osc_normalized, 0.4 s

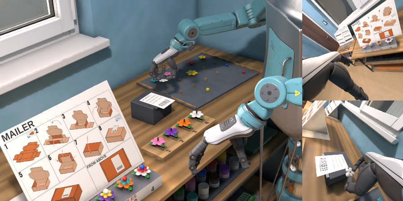R 422 -406 117, 2 19 -98, 99 -12 -1, 9, tips 18 29 107, 18 63 109, 6 44 65. L 408 387 294, 0 1 -100, -99 12 0, 96, tips 15 12 123, 21 -106 124, 4 -106 125. Base. Camera 654 1257 971, -9 -87 -49, -99 13 -4

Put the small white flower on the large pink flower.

[0.132, 0.564, 0.109, -0.088, 0.002, -0.015, 1.00, 0.000, 0.000, 0.000, 0.000, 0.000, 0.000, 0.000, 0.000, 0.000, 0.000, 0.000, 0.000, 0.000, 0.000, 0.000, -1.00, 0.000, 0.000, 0.000, 0.000, 0.000, 0.000, 0.000, 0.000, 0.000, 0.000, 0.000, 0.000]
